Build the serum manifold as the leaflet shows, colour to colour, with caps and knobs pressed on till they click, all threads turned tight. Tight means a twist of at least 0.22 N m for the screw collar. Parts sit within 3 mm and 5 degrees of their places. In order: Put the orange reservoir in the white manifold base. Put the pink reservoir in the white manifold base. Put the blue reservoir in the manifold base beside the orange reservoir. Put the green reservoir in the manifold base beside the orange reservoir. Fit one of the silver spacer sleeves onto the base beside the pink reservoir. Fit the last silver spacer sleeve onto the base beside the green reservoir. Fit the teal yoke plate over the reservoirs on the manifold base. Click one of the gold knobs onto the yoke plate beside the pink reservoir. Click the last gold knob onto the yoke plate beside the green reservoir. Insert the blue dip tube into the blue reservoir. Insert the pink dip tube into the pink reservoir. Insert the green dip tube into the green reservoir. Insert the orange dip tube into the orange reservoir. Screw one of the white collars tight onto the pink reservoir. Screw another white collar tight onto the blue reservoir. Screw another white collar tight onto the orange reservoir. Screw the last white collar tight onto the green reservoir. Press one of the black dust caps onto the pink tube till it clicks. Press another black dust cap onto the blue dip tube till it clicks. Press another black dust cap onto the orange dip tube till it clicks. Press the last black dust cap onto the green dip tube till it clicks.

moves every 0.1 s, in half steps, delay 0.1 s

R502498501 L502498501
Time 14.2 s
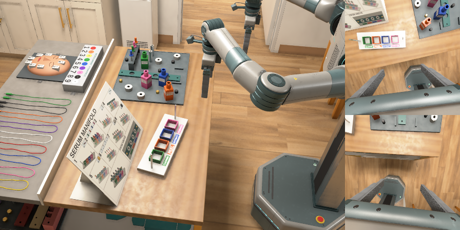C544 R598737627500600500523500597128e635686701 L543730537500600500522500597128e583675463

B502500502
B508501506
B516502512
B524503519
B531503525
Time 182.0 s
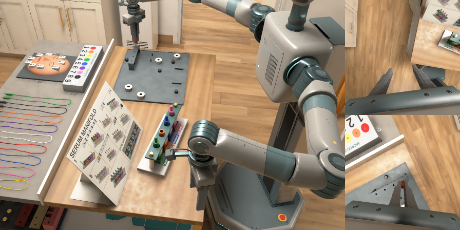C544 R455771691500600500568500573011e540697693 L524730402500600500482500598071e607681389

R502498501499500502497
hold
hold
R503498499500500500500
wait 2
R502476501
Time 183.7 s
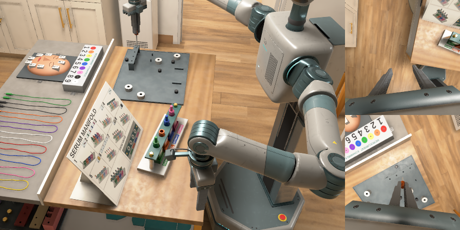C544 R459747672499600501569500573011e542689695 L525730402500600500482500598071e607681389

R538480350
R538482350
R538482350
R537484352e453488455
R535484352
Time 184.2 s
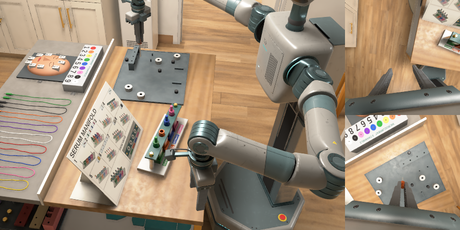C544 R466744643499600501569500573011e537687691 L524730402500600500482500598071e607681389

R535486352
R535486352
R537488352
R537488352e441488424
R537488352e440486418
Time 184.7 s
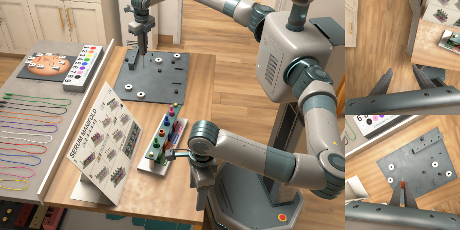C544 R472741613500600501569500573011e527685680 L524730402500600500482500598071e607681389

R537488352e439486409
R537490352e440488401
R537490352e442490395
R537490352e445488390
R537490352498498499500e449488385
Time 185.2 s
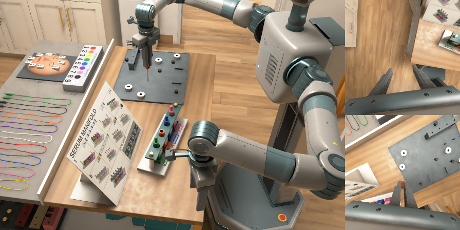C544 R479739584500600501569500573011e515682662 L525730402500600500482500598071e607682389

R537492354
R537492354
R537492354
R537492354
R537494352
